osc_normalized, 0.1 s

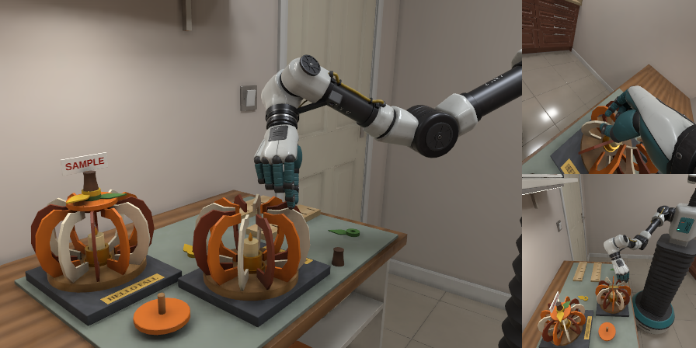R 616 -208 189, -10 16 -98, 58 81 7, 6, tips 15 31 125, 15 62 126, 7 43 74, -10 40 66, -22 39 59. Base. Camera 913 444 422, -33 -91 -25, -94 34 1

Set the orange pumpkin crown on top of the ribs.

[0.015, 0.018, 0.070, -0.010, -0.003, -0.051, 0.87, 0.000, 0.000, 0.000, 0.000, 0.000, 0.000, 0.000, 0.000, 0.000, 0.000, 0.000, 0.000, 0.000, 0.000, 0.000, 0.000, 0.000, 0.000]
